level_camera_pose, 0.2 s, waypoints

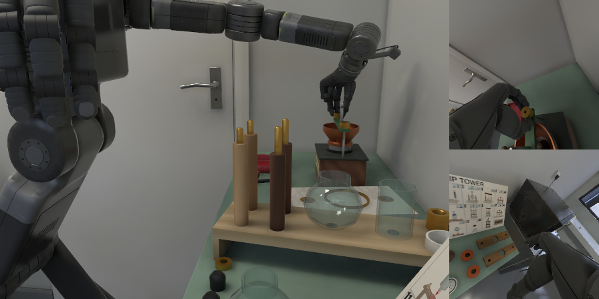R -110 29 278, 0 100 0, 36 0 -93, 96, tips 15 -12 123, 21 106 124, 4 106 125, -13 107 122, -28 104 102. L 314 191 1063, -5 100 4, 22 5 -97, 23, tips 14 -27 123, 23 -66 125, 7 -65 125, -10 -42 56, -22 -42 51. Base. Camera 377, -1 26 96, 100 3 0
R472507320500600500536500407096t500500500i500500500m500500500r500500500l500500500 L579548516495600504522505403023t500500500i500500500m500500500r500500500l500500500 B500500500

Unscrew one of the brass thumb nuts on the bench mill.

L579548516495600504519505402030t501503500i501497500m500495500r500501503l500501503
